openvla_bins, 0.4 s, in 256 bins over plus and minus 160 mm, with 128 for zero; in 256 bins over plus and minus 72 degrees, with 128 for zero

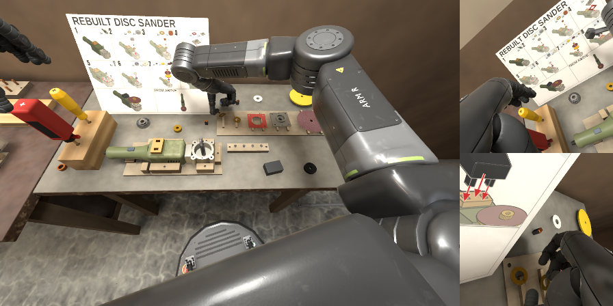R -26 -160 608, 12 69 71, 68 -58 45, 22, tips 17 21 106, 17 73 107, 6 44 74, -10 40 66, -21 39 60. L -331 -120 258, -3 50 87, 12 86 -49, 96, tips 15 12 123, 21 -106 124, 4 -106 125, -13 -107 122, -28 -104 102. Base. Head -17 53. Camera 488, 4 -50 -86

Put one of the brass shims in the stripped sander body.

127 138 147 128 128 128 60 128 128 128 128 128 128 128 128 128 128 128 128 128 128 128 128 128 128 128 128 128 255 128 128 128 128 128 128 128 128 128 128 128 128 128 128 128 128 128 128 128 128
